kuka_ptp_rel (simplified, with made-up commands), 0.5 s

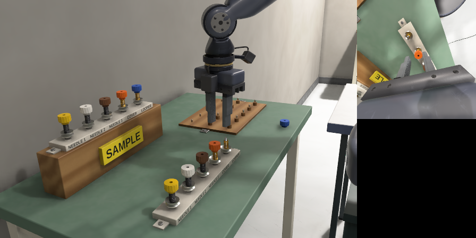R joints -32 34 88 0 57 135, 443 236 124, 1 1 -100, -97 23 -1, 33. Torso joints 529. Base. Camera 123 930 410, 50 -80 -35, -86 -51 -5

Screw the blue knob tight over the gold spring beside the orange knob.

PTP_REL {A1 11.62, A2 -7.43, A3 13.63, A4 0.22, A5 -6.13, A6 -56.27}
